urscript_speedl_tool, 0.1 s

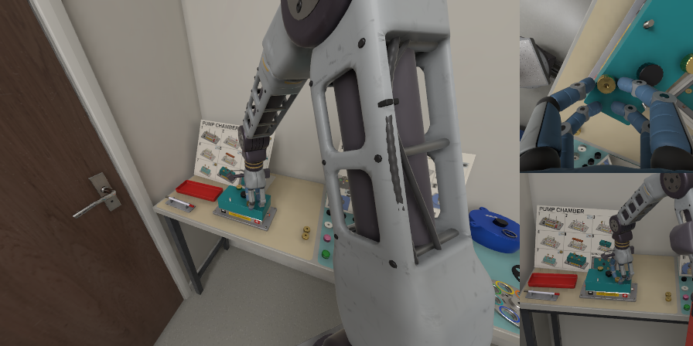R -19 441 486, 0 100 0, -23 0 97, 29, tips 19 -22 146, 18 23 146, -18 14 143, -18 -14 143. Base. Head -18 33. Camera 541, 0 54 84, 100 0 0

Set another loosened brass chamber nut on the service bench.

speedl(in_tool([0.003, -0.038, 0.001, -0.01, 0.00, 2.26]), a=5)
rq_move(198)
set_thumb([-0.010, 0.013, 0.009])
set_index([0.000, -0.016, 0.006])
set_middle([0.000, -0.021, 0.008])
set_ring([0.000, 0.020, 0.008])
set_base([0.000, 0.000, 0.00])
set_head([0.00, 0.00])
